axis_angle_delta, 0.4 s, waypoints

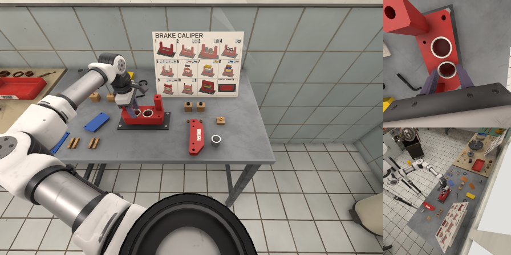R 761 214 75, 0 -6 -100, -100 6 -1, 44. Base. Head -3 52. Camera 245 -4 604, 62 -3 -79, -5 -100 0

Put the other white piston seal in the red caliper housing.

position: 0.0 0.0 0.0; rotation: 1.00 -0.05 -0.01 3.2; gripper: 5.9
base: 0.0 0.0 0.0
head: 0.3 -0.1
